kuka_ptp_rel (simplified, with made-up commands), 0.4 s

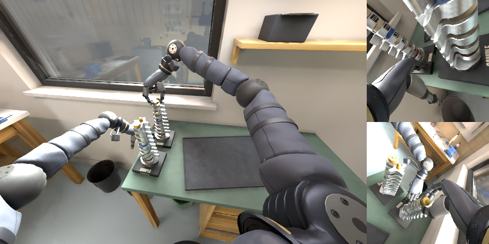R joints 98 37 -78 69 112 -79 -36, 622 -169 275, 0 -1 -100, 35 94 -1, 26, tips 15 27 124, 24 69 125, 6 68 125, -10 40 62, -21 40 56. L joints 82 3 -97 41 -54 60 112, 627 -62 34, 1 -2 -100, 6 100 -2, 96, tips 15 12 123, 21 -104 125, 4 -106 125, -12 -107 122, -28 -104 102. Torso joints 648. Base. Head -29 39. Camera 124 -41 551, 68 -37 -63, -48 -88 0

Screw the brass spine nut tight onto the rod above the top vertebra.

R: PTP_REL {A1 -0.61, A2 -3.13, A3 1.50, A4 -6.60, A5 3.27, A6 -6.30, A7 -11.89}
R: GRIP(6.7)
R: SET_thumb({thumb_x 0.7, thumb_y 6.3, thumb_z -1.1})
R: SET_index({index_x -0.4, index_y -3.3, index_z 0.1})
R: SET_middle({middle_x 0.5, middle_y -3.8, middle_z 0.0})
R: SET_ring({ring_x 0.1, ring_y -0.1, ring_z 1.3})
R: SET_little({little_x 0.1, little_y 0.0, little_z 1.2})
L: PTP_REL {A1 0.10, A2 0.03, A3 -0.08, A4 0.31, A5 -0.09, A6 -0.14, A7 0.28}
